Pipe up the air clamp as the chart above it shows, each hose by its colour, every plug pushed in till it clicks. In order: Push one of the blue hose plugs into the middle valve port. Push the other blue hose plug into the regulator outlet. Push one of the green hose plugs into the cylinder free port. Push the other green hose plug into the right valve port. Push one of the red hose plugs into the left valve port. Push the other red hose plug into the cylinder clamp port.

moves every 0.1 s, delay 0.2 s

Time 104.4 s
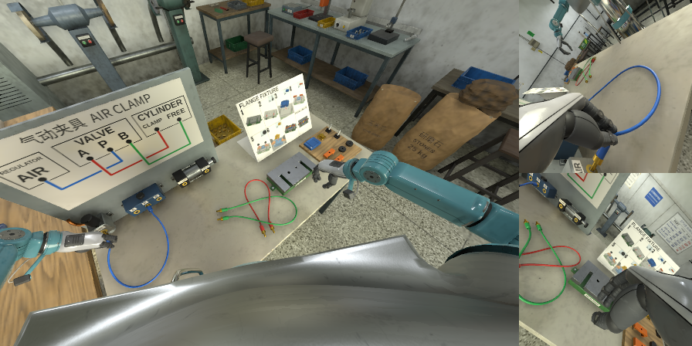C556 R557641330500600500442500581021t515529624i524564626m506564625e620579259 L364667281496599516404500473000t516463626i525449626m507448626e383588224

hold
hold
L501499499
L503499496
L505500493
L507500491
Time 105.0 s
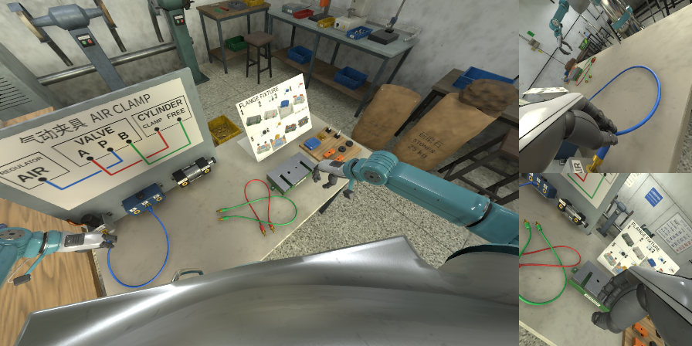C556 R557641330500600500442500581021t515529624i524564626m506564625e620579259 L365667281496599516404500473000t516463626i525449626m507448626e383588222

L507500491
L506500492
hold
hold
L500500500
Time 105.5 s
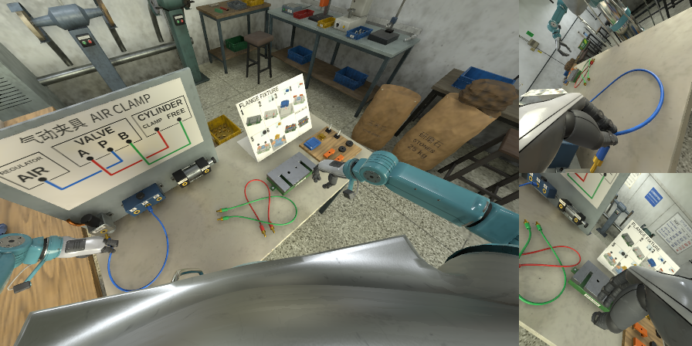C556 R557641330500600500442500581021t515529624i524564626m506564625e620579259 L368667276495599516404500472000t516463626i525449626m507448626e383589216

L501500500
hold
hold
hold
L502493498
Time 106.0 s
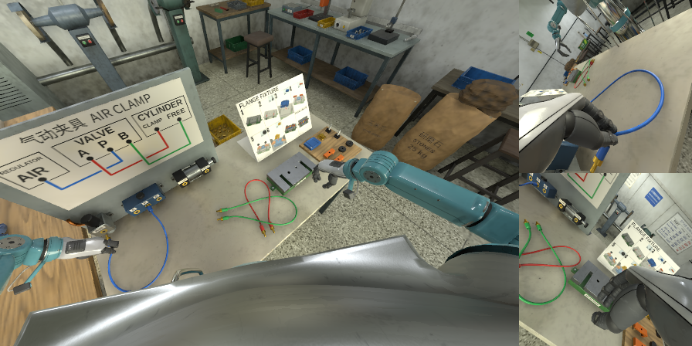C556 R557641330500600500442500581021t515529624i524564626m506564625e620579259 L368667276495599516404500472000t516463626i525449626m507448626e383589216

L505486496
L516482497497500500500
L526483502494500499500
L535495508491500498500
L536508512489500498500
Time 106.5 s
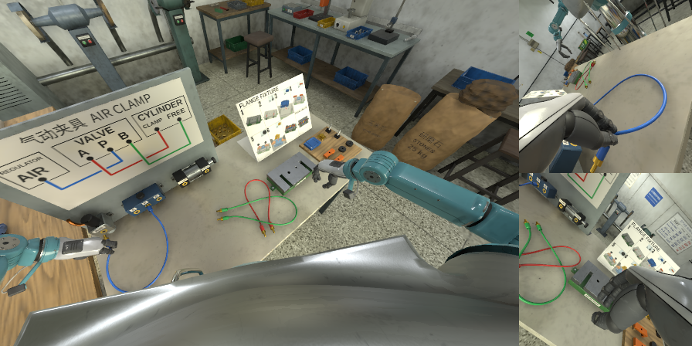C556 R557641330500600500442500581021t515529624i524564626m506564625e620579259 L372661276495599513404499472000t516463626i525449626m507448626e382586210

L528519511492500498500
L517524507495500499500
L508526502
L503524500
L500521500
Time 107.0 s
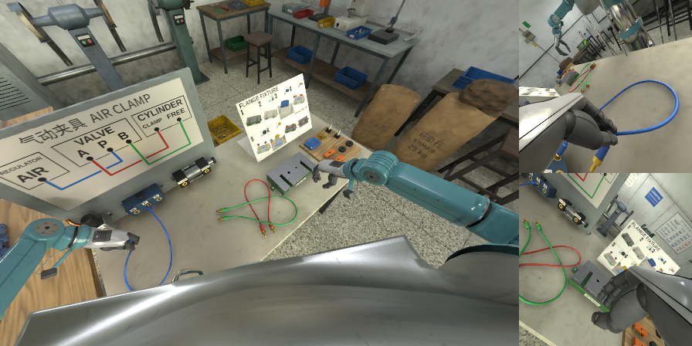C556 R557641330500600500442500581021t515529624i524564626m506564625e620579259 L386668279498600499404498473000t516463626i525449626m507448626e387592217

L500517500m499508496
L500510500t500487495i498503498m500503497
Lt500499498i500492501m500494499
Lt499507498i500488499m500488499
Lt499510499i500486500m500488500
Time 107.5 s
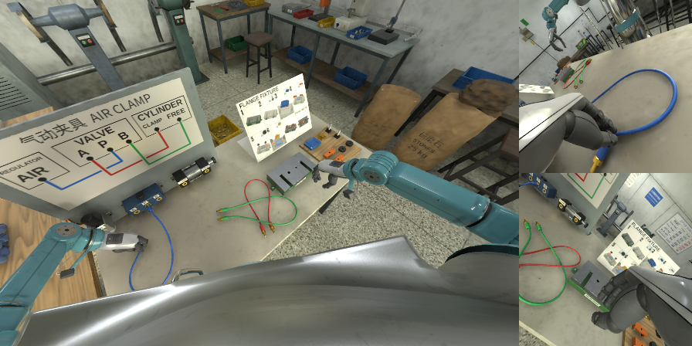C556 R557641330500600500442500581021t515529624i524564626m506564625e620579259 L387677279498600499404498473000t516462625i525448626m507447626e389595221

Li499492499
Lt500504500m500497500
Li500501499
L500499500i500501500m500501500
L500495500
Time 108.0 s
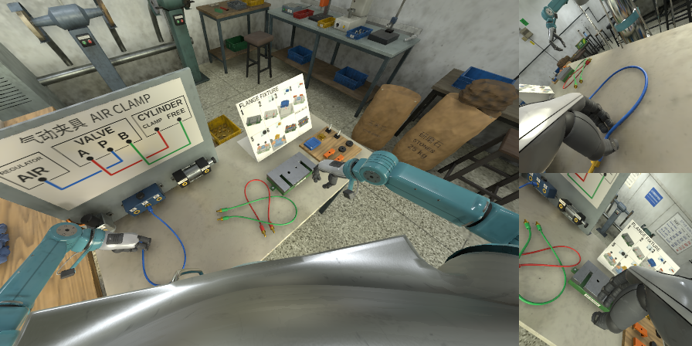C556 R557641330500600500442500581021t515529624i524564626m506564625e620579259 L387677279498600500404498473021t515471624i524435625m507435625e389595221

L500489500
L500481500
L500475500
L500471500e487486488
L500472500
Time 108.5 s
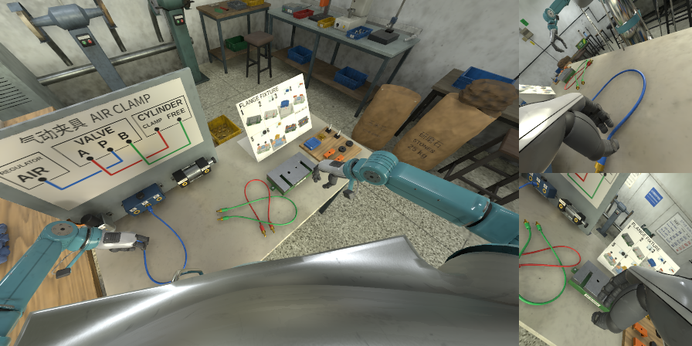C556 R557641330500600500442500581021t515529624i524564626m506564625e620579259 L387671279497600500404497473020t515471624i524436625m507436625e387592217

L500478500
L500486499
L500492500
hold
hold
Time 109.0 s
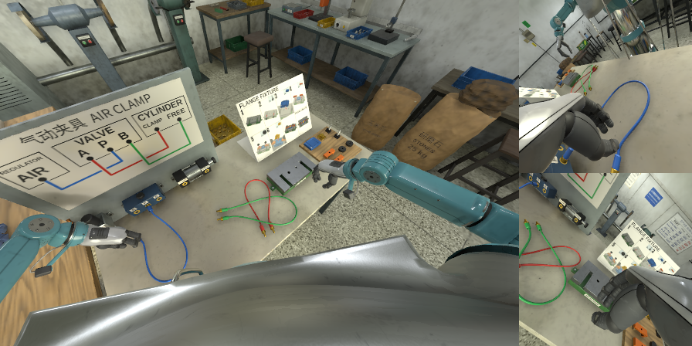C556 R557641330500600500442500581021t515529624i524564626m506564625e620579259 L386660279497600500404497473020t515471624i524436625m507436625e382587213

hold
hold
hold
hold
hold
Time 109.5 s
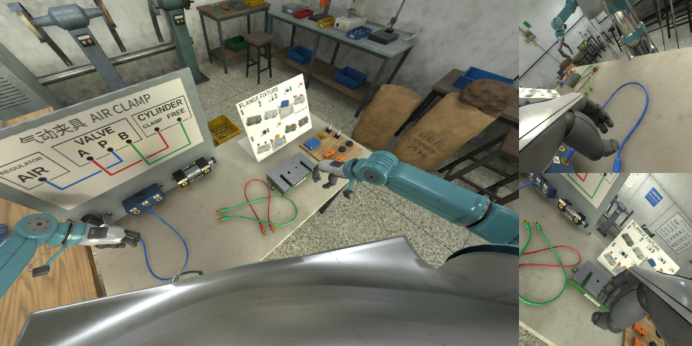C556 R557641330500600500442500581021t515529624i524564626m506564625e620579259 L386659279498600500404498473020t515471624i524436625m507436625e382587213

hold
hold
hold
hold
hold
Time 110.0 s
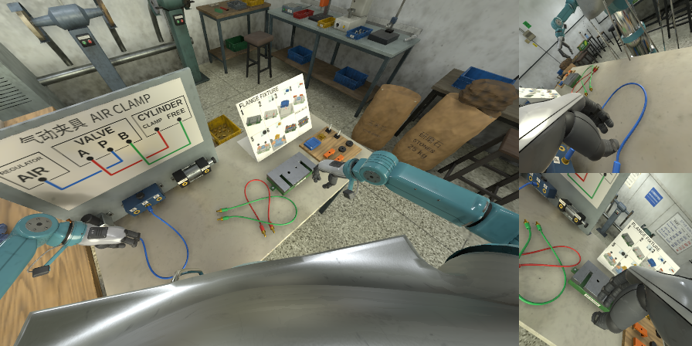C556 R557641330500600500442500581021t515529624i524564626m506564625e620579259 L386659279498600500404498473020t515471624i524436625m507436625e382587213

hold
hold
hold
hold
hold
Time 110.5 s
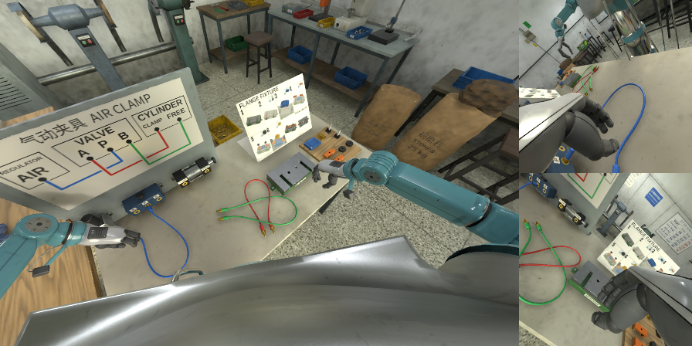C556 R557641330500600500442500581021t515529624i524564626m506564625e620579259 L386659279498600500404498473020t515471624i524436625m507436625e382587213

hold
hold
hold
hold
L499500502500496500500
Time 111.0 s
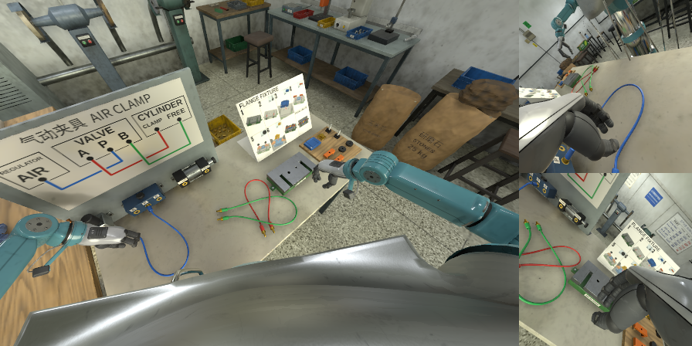C556 R557641330500600500442500581021t515529624i524564626m506564625e620579259 L386659279498600500404498473020t515471624i524436625m507436625e382587213

L499501505500490500500
L498501509500482500500
L497501512500476500500
L497501513500472500500
L497501513500472500500
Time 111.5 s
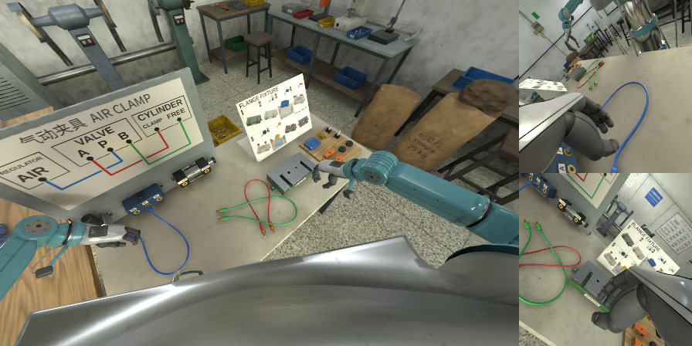C556 R557641330500600500442500581021t515529624i524564626m506564625e620579259 L386660282498600499411498455020t515471624i524436625m507436625e383588211

L497501510500479500500
L498501507500487500500
L499501503500494500500
L500500501
L500500500501500501500
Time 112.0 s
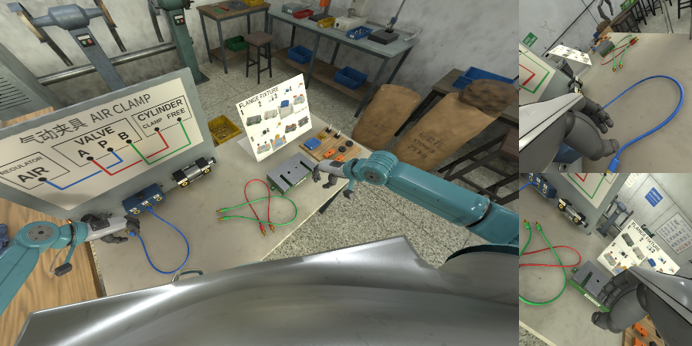C556 R557641330500600500442500581021t515529624i524564626m506564625e620579259 L384660287499600497433497426020t515471624i524436625m507436625e385590208

hold
L500500500500500500500
hold
hold
hold
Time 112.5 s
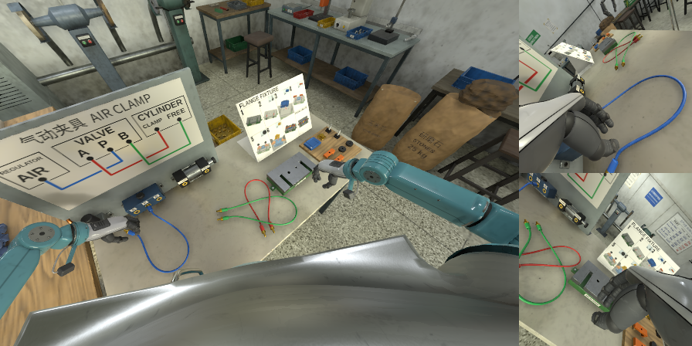C556 R557641330500600500442500581021t515529624i524564626m506564625e620579259 L384660287498600498434498425020t515471624i524436625m507436625e385590208

hold
hold
hold
L497503502500498500500
L492507505500496500500
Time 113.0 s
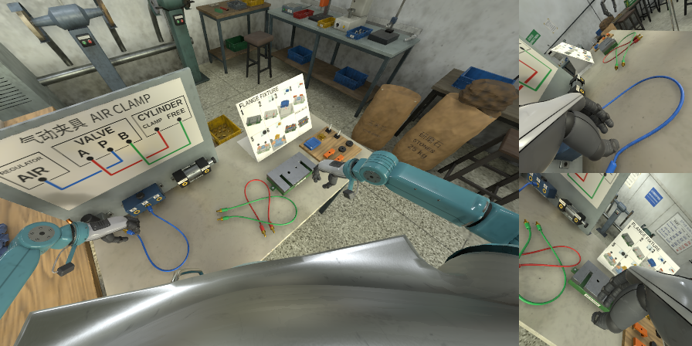C556 R557641330500600500442500581021t515529624i524564626m506564625e620579259 L384660287498600498434497425020t515471624i524436625m507436625e385590208

L486513510500493500500
L483516512500491500500
L485514511500492500500
L489510508500494501500
L495505504
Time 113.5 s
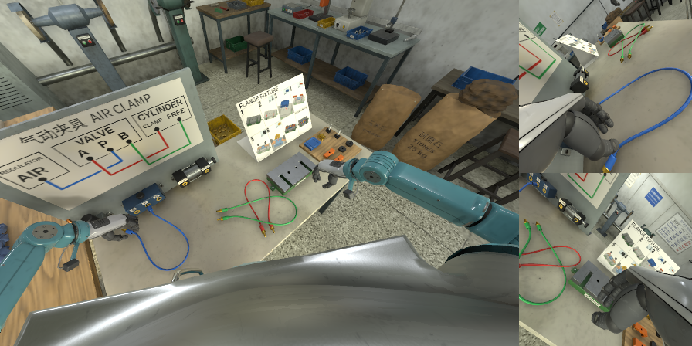C556 R557641330500600500442500581021t515529624i524564626m506564625e620579259 L378666291499600498442498418020t515471624i524436625m507436625e388593214

hold
hold
hold
L499500500
hold
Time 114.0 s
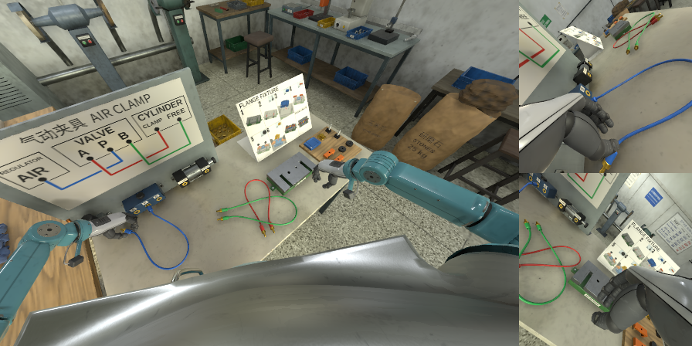C556 R557641330500600500442500581021t515529624i524564626m506564625e620579259 L377668293498600498445497416020t515471624i524436625m507436625e388593215

hold
hold
hold
hold
hold
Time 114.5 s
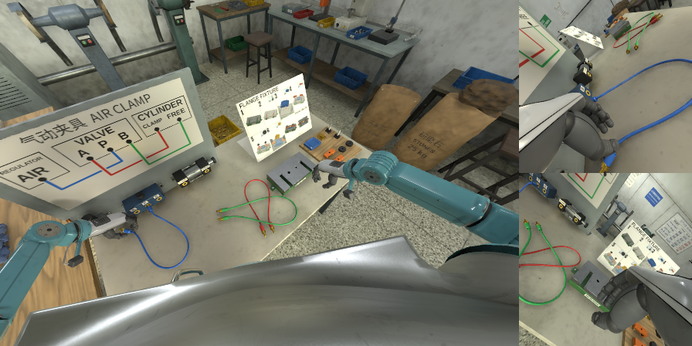C556 R557641330500600500442500581021t515529624i524564626m506564625e620579259 L376668293498600498445497416020t515471624i524436625m507436625e388593215

hold
hold
hold
hold
hold
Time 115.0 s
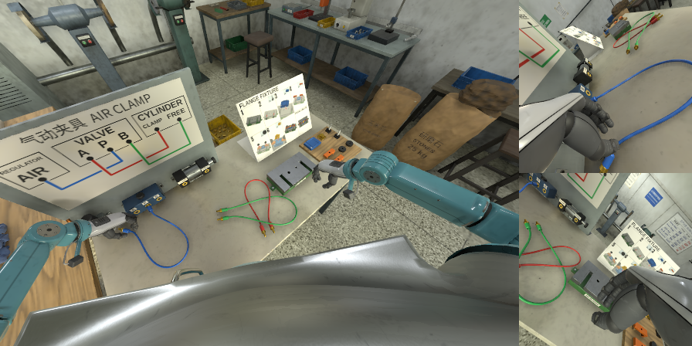C556 R557641330500600500442500581021t515529624i524564626m506564625e620579259 L376668293498600498445497416020t515471624i524436625m507436625e388593215

hold
hold
hold
hold
hold
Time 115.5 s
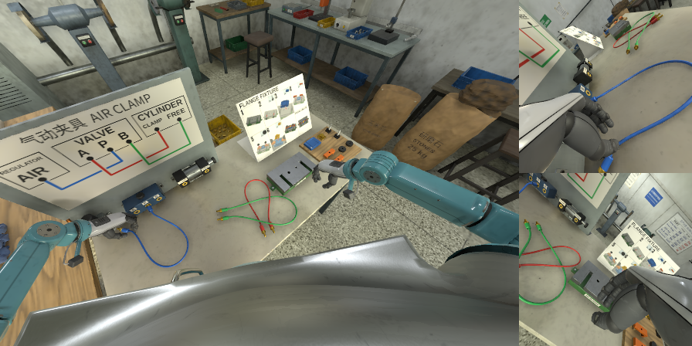C556 R557641330500600500442500581021t515529624i524564626m506564625e620579259 L376668293498600498445497416020t515471624i524436625m507436625e388593215

hold
hold
hold
hold
L496503499500498500500
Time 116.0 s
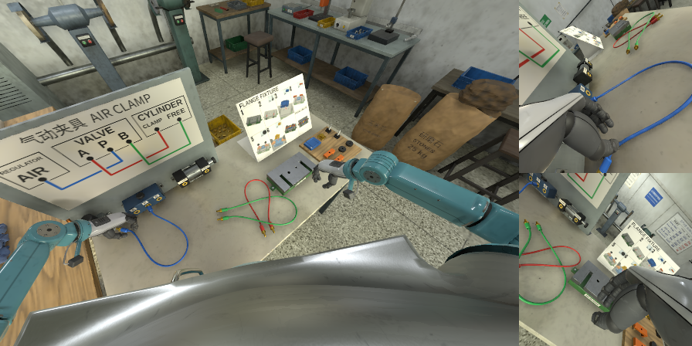C556 R557641330500600500442500581021t515529624i524564626m506564625e620579259 L376668293498600498445497416020t515471624i524436625m507436625e388593215

L491506498500495500500
L486509500500493500500
L484512503500493500500
L488515505500494500500
L493515505t500498500i500503500m500503500
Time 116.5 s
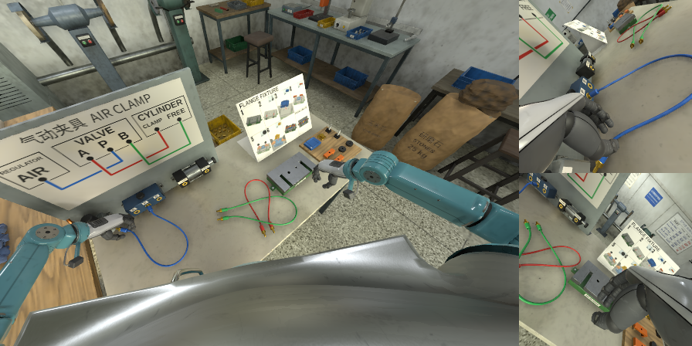C556 R557641330500600500442500581021t515529624i524564626m506564625e620579259 L371671293499600497453497412020t515471624i524436625m507436625e389594218

L497514503t500496500i500505500m500505500
L499512501500499500500i500505500m500505500
L500508500t500497500i500505500m500505500
Lt500497500i500505500m500505500
Lt500497500i500505500m500505500
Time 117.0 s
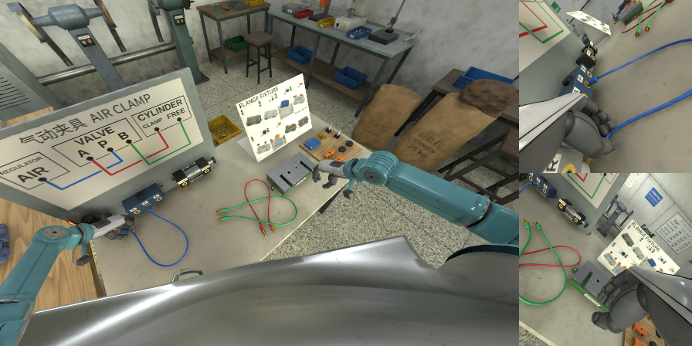C556 R557641330500600500442500581021t515529624i524564626m506564625e620579259 L369677295499600498456498410011t515467624i524441625m507442625e391596223

Lt500497500i500505500m500505500
Lt500496500i500505500m500505500
Li500505500m500505500
Lt500496500i500505499m500505500
Lt500496500i500504499m500505500
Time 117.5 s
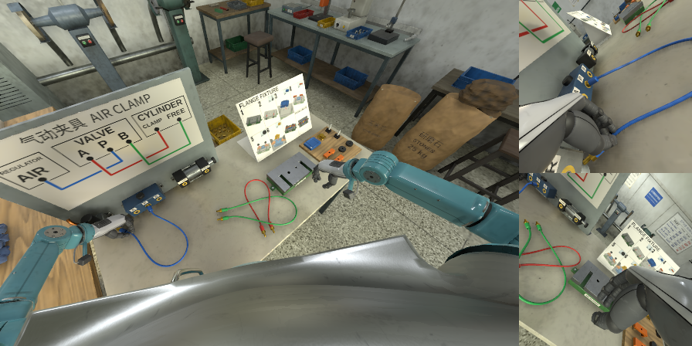C556 R557641330500600500442500581021t515529624i524564626m506564625e620579259 L369677295499600498456498410000t515463624i524449626m507449625e391596223

Lt500495500i500503499
Lt500496499i499501500m499503499
Lt500490497i498503499m499506497
Lt501485495i498506498m498508496
Lt501484494i498507497m498509495
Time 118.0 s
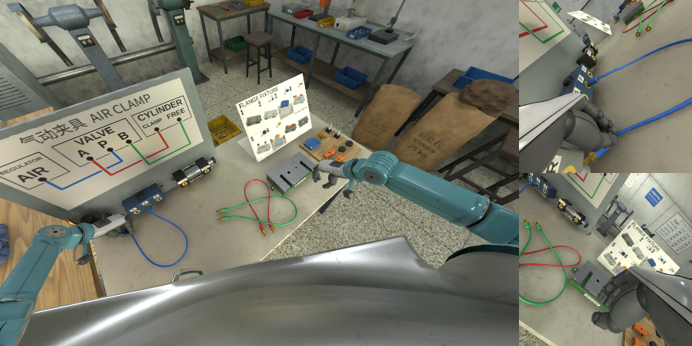C556 R557641330500600500442500581021t515529624i524564626m506564625e620579259 L369677295499600498456498410000t515463625i524452625m507451626e391596223

hold
hold
hold
L500502498
L504501495
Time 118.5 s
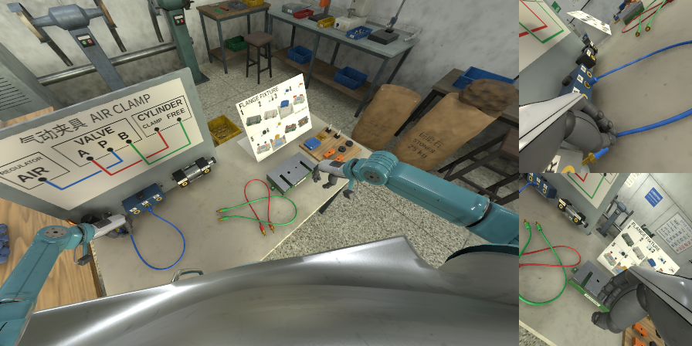C556 R557641330500600500442500581021t515529624i524564626m506564625e620579259 L369677295499600498456498410000t514462625i523454624m505452626e391596223

L508500490500501500500
L512497483500504500500m501508496
L513493478500508500500
L509490474500514500500
L504488474501520501500
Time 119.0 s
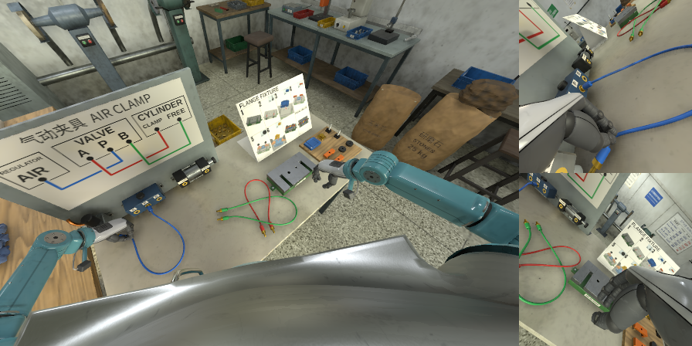C556 R557641330500600500442500581021t515529624i524564626m506564625e620579259 L374676288498600498451497413000t515461624i523455624m507451626e391596215

L499488479502523501500
L495488486503524501500
L492488490504525501500
L491488492504525501500
L491488491504524501500
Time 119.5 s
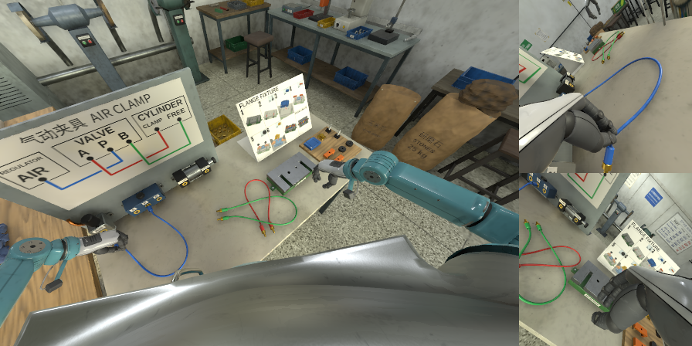C556 R557641330500600500442500581021t515529624i524564626m506564625e620579259 L373670279496600504420499440000t516461624i523454624m507452626e386591211

L491489491503523501500
L493491493503519501500
L495494496502513500500
hold
hold
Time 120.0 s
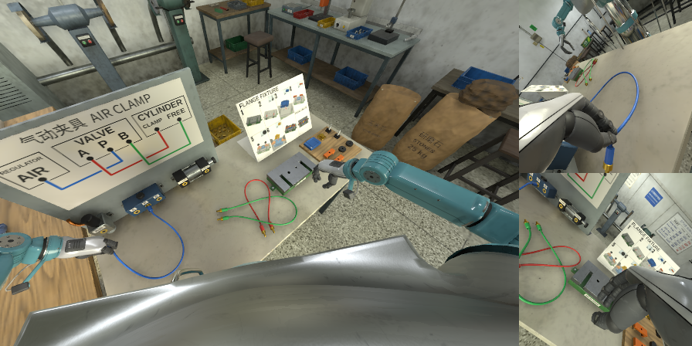C556 R557641330500600500442500581021t515529624i524564626m506564625e620579259 L369665275497599511404501472000t516461624i523454624m507452626e383588215

hold
hold
hold
hold
hold
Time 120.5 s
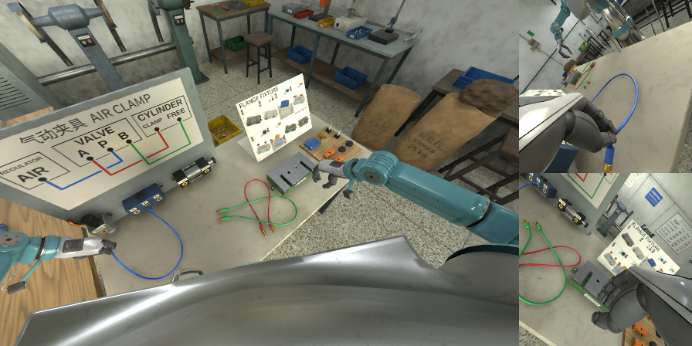C556 R557641330500600500442500581021t515529624i524564626m506564625e620579259 L369664275497599511404501473000t516461624i523454624m507452626e382587215

L500499499502503503500
L501498499505505505500
L501497498508507507500
L501497498510508507500
L500497498509508507500
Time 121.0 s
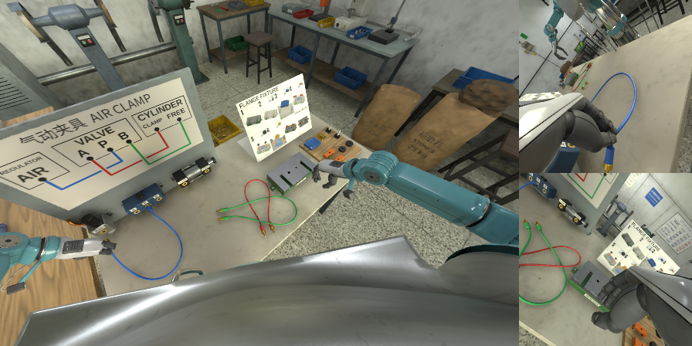C556 R557641330500600500442500581021t515529624i524564626m506564625e620579259 L369664275492598518402496479000t516461624i523454624m507452626e382587211

L500497499507506505500
L500498500504504503500
hold
L500500500500500500500
hold
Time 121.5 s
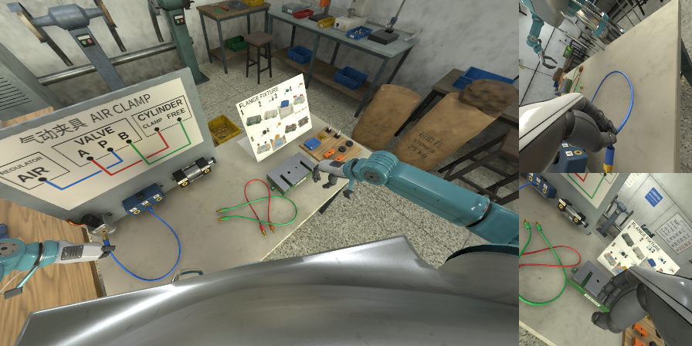C556 R557641330500600500442500581021t515529624i524564626m506564625e620579259 L369662275487595529401490488000t516461624i523454624m507452626e382586206

hold
hold
L498501503
L495502506
L493502508
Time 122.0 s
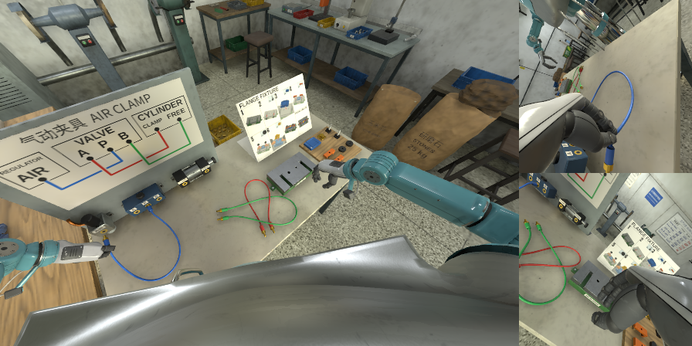C556 R557641330500600500442500581021t515529624i524564626m506564625e620579259 L369663275487595529401490487000t516461624i523454624m507452626e382586206

L494502508
L495501507
L496500505
L497500503
L499500501
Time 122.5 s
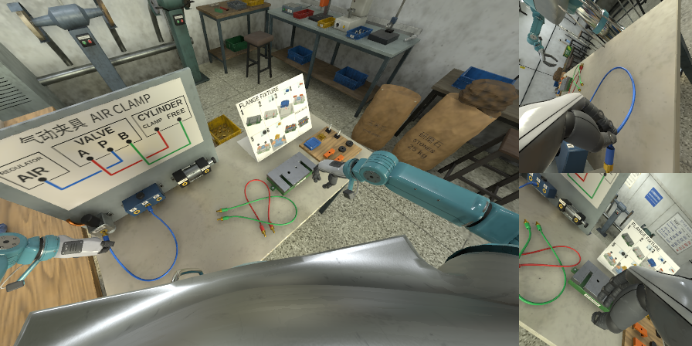C556 R557641330500600500442500581021t515529624i524564626m506564625e620579259 L365663279487595529401490487000t516461624i523454624m507452626e382587212

hold
hold
hold
L497500504496496499500
L494500507493493497500
L491500510492492496500
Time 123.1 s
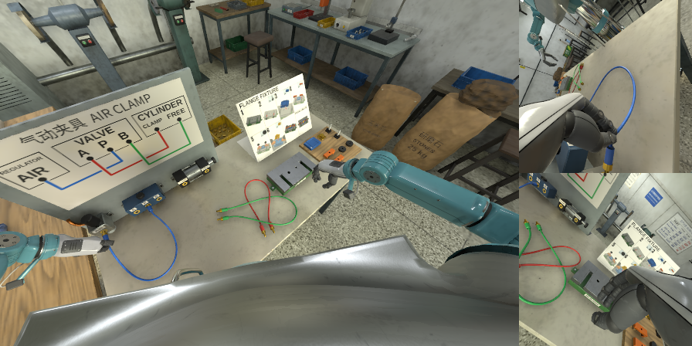C556 R557641330500600500442500581021t515529624i524564626m506564625e620579259 L365663279487595528401490487000t516461624i523454624m507452626e382587213

L491500511492492497500
L490500511495494498500
L490499511t500488496
L491498512
L491498513t497493497i497508497m498507496
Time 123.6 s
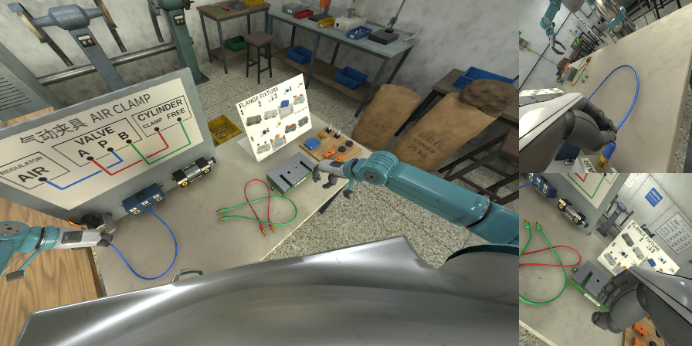C555 R557641330500600500442500581021t515529624i524564626m506564625e620579259 L362664282491599513403494476000t518457623i525450625m507452626e382587224

L491498512t496496498i497507497m498506497
L491497511t495495498i496509497
L491496510503500502500t494494498m499508496
L491496509t493498500i496509497m499507497
L492497509
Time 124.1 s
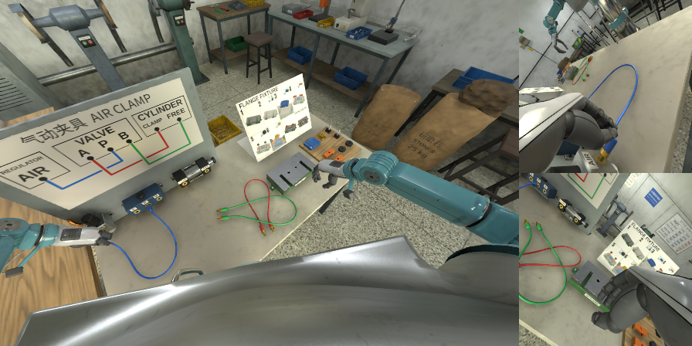C555 R557641330500600500442500581021t515529624i524564626m506564625e619579259 L360664283491599512403494476000t523455623i526446627m507450627e381587228

L493498510t493497499i496510497
L495500511t492498499
L496501512
L497501513t492498499
hold
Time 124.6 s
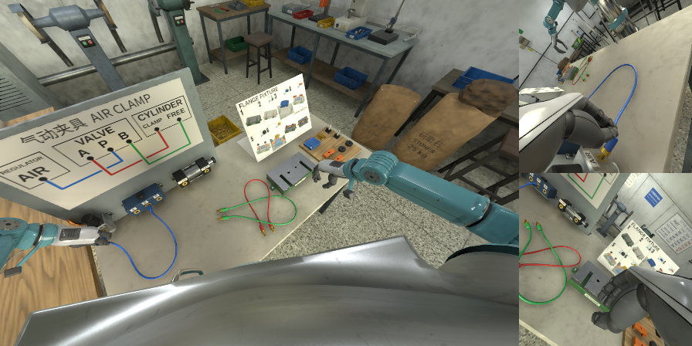C555 R557641330500600500442500581021t515529624i524564626m506564625e619579260 L360664284491599513403494476000t524455623i526446627m506450627e382587228

L494498510
L492497507
Lt490497499
Lt490496499i497511496m499507496
Lt490495498
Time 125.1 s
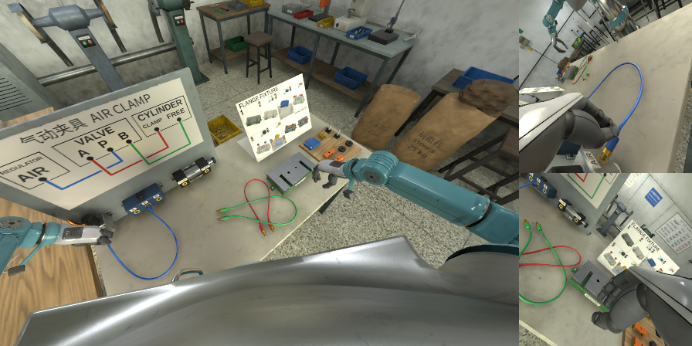C555 R557641330500600500442500581021t515529624i524564626m506564625e619579259 L361664284491599513403494476000t526455623i526446627m506451627e382587228

hold
Lt490493498i495512496m500509495
hold
hold
L495500507
L496501509
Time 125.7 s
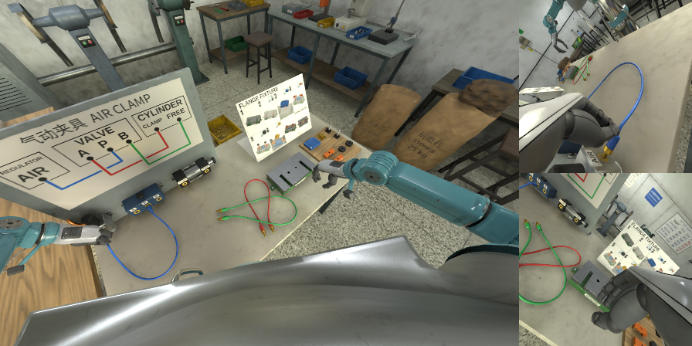C555 R557641330500600500442500581021t515529624i524564626m506564625e619579259 L360664285491599514403494476000t528454623i526446627m508450627e382587228

L496501510
L496501510
L496501510
hold
L496500509
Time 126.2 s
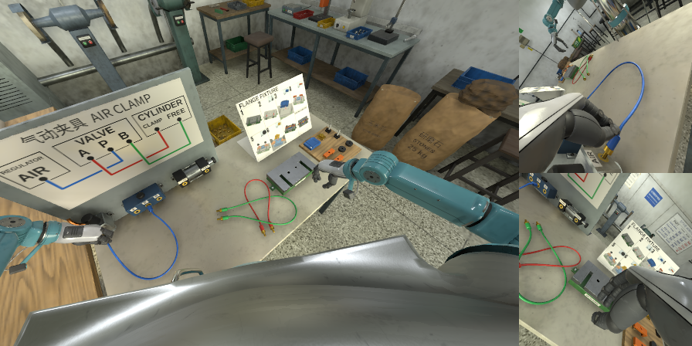C555 R557641330500600500442500581021t515529624i524564626m506564625e619579259 L361664286490599513403494476000t529455623i526446627m508451627e382587229

L494499508
L493498507
hold
hold
L495499508
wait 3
